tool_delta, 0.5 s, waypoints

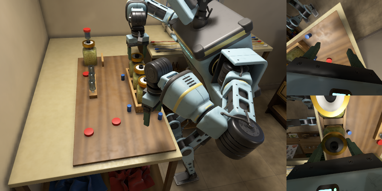R -4 567 1015, 0 100 1, -93 0 -37, 74. L 69 574 569, 0 100 -1, -52 -1 -85, 86. Base. Camera 735, 3 64 77, 100 -5 0

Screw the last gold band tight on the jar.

R500500500499501499512 L500500499 B500500500
